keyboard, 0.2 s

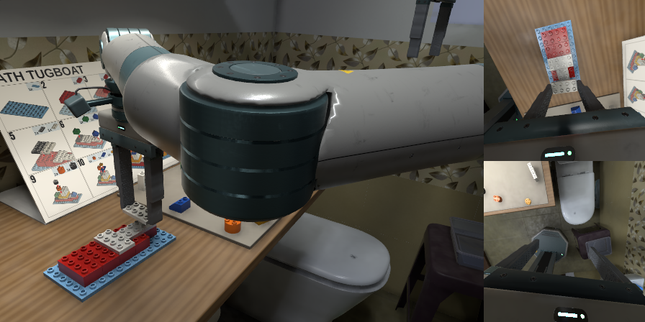R 470 63 955, 0 100 0, 73 0 68, 128. L -159 319 545, 1 100 1, -80 0 60, 63. Camera 385, 2 38 93, 100 -5 0

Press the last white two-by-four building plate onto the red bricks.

L> a25 r1 s36 q1 x10
